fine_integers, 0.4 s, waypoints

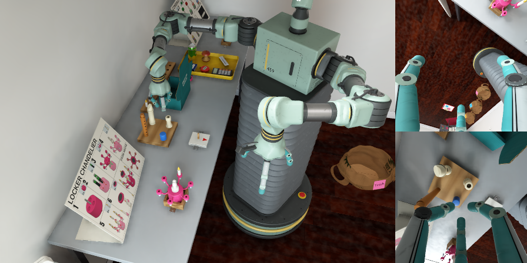R 439 -386 190, 0 0 -100, -51 86 0, 29, tips 0 -23 147, 19 11 147, -20 11 147. L 555 258 402, 0 0 -100, 0 -100 0, 142, tips 0 82 147, 71 -41 147, -71 -41 147. Base. Camera 1138 567 1236, -48 -50 -72, -70 71 -2
43903,-38607,19019,-8288,30265,42,2919,0,-2252,14672,1947,1149,14662,-1961,1135,14653,55524,25772,40227,31413,7,-26,14210,0,8201,14657,7110,-4103,14653,-7109,-4104,14653,0,0,0

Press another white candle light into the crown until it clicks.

34726,-51541,15963,-8061,30391,-18,2940,0,-2236,14673,1909,1106,14652,-1967,1149,14649,55519,25737,40227,31408,4,-30,14210,0,8202,14656,7110,-4103,14653,-7110,-4104,14653,0,15,3
